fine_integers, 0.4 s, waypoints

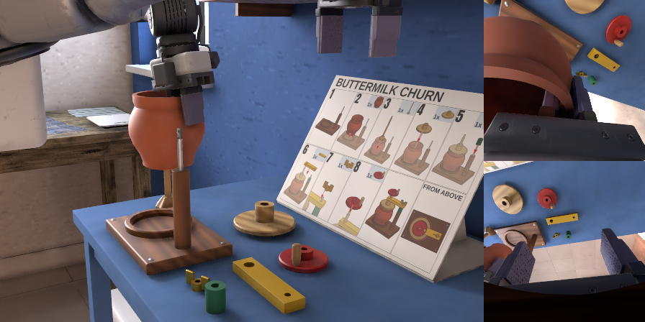R 481 -189 344, 0 0 -100, 0 -100 0, 94. L 345 58 220, 7 -17 -98, 36 -91 18, 15. Camera -7 -741 373, 48 84 -25, 87 -49 0
48143,-18925,34406,31413,12,-3,9400,34531,5829,22040,29073,5507,551,1532

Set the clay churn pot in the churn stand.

48186,-18932,34385,31414,7,5,9400,32934,5607,13996,28728,7565,620,0
